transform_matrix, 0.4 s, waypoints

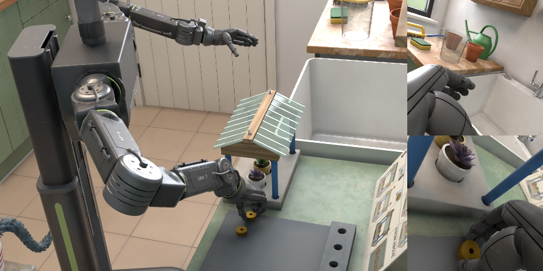R 416 -228 25, 0 0 -100, 85 53 0, 21, tips 13 22 105, 20 55 106, 6 56 106, -8 34 56, -18 33 50. L 447 396 206, 70 -58 -43, -68 -73 -12, 81, tips 13 10 103, 18 -89 104, 3 -90 105, -11 -90 102, -24 -88 86. Base. Camera 385 -1449 1043, -5 84 -53, 100 0 -8
right matrix: -0.525 0.851 0.004 0.416 0.851 0.525 0.000 -0.228 -0.002 0.004 -1.000 0.025; gripper: 0.021; thumb: 0.013 0.022 0.105; index: 0.020 0.055 0.106; middle: 0.006 0.056 0.106; ring: -0.008 0.034 0.056; little: -0.018 0.033 0.050
left matrix: 0.240 -0.676 0.697 0.447 -0.373 -0.727 -0.577 0.396 0.896 -0.121 -0.427 0.206; gripper: 0.081; thumb: 0.013 0.010 0.103; index: 0.018 -0.089 0.104; middle: 0.003 -0.090 0.105; ring: -0.011 -0.090 0.102; little: -0.024 -0.088 0.086
base: 0.000 0.000 0.000

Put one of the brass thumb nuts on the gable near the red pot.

right matrix: -0.525 0.851 0.004 0.416 0.851 0.525 0.000 -0.228 -0.002 0.003 -1.000 0.032; gripper: 0.005; thumb: 0.014 0.034 0.102; index: 0.019 0.050 0.104; middle: 0.005 0.051 0.103; ring: -0.008 0.034 0.052; little: -0.018 0.033 0.048
left matrix: 0.240 -0.676 0.697 0.447 -0.373 -0.727 -0.577 0.396 0.896 -0.122 -0.426 0.206
